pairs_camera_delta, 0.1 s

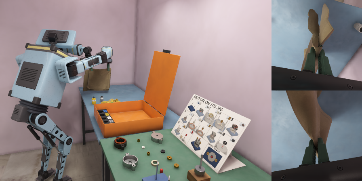R -301 -231 2093, -1 96 30, -37 -28 89, 7. L -470 -220 2026, 12 93 34, -37 -28 89, 8. Base. Camera 642, 5 -96 -28

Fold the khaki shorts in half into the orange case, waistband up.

R: position x=+1 y=-21 z=-6 rotation rx=+0.0 ry=+0.1 rz=-0.1 grip=-2 | L: position x=+1 y=-21 z=-6 grip=-3 | base forward=+0 left=+0 turn_left=+0.0
